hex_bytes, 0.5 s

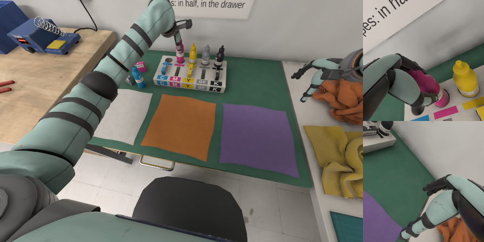R 354 299 267, 0 100 0, 17 0 99, 81, tips 13 -8 104, 18 86 105, 3 86 106. L -22 337 554, 23 97 2, 4 1 -100, 28, tips 13 -17 104, 18 -58 106, 3 -58 105. Base. Head 10 48. Camera 1240, -4 89 46, 100 4 0

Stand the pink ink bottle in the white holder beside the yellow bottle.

8008008008008008000088008008008008008008008008007DE80788B800800800D45800800800800800800800800800800800800800800
